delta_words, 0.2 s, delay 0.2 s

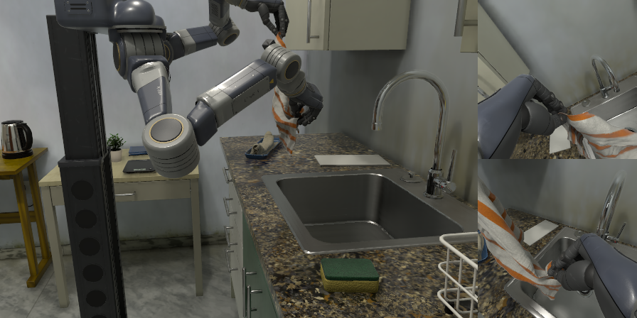R 150 172 1041, -18 76 62, 92 -9 38, 0, tips 12 50 122, 21 46 124, 0 54 127, -13 47 122, -28 49 109. L 125 -39 1221, 36 92 -16, -93 34 -11, 0, tips 15 -39 125, 22 -51 126, 7 -46 125, -13 -46 122, -27 -49 109. Base. Camera 1334, 0 27 96, 100 1 0

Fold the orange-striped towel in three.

R tipaway 0t508526485i498484492m504485492r500500500l500500500 L right 0 tipaway 0t505466482i497521490m497508495r500499500l500500500 B500500500
